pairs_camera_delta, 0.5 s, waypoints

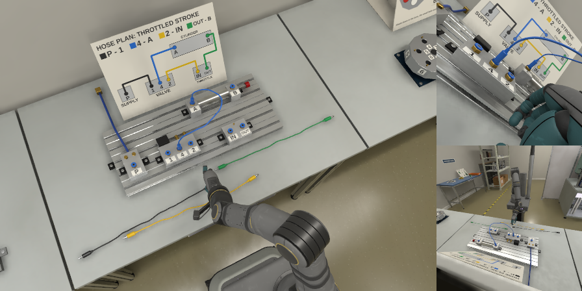R -36 117 1186, -12 16 98, -19 -97 14, 14, tips 15 21 91, 14 58 91, 5 36 62. Camera 2048, 4 -38 -92

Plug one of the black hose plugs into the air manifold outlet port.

position x=+8 y=+16 z=+31 rotation rx=-5.1 ry=+15.8 rz=-22.5 grip=+1 thumb thumb_x=+0 thumb_y=+0 thumb_z=-1 index index_x=+0 index_y=+0 index_z=+0 middle middle_x=+0 middle_y=+0 middle_z=+0
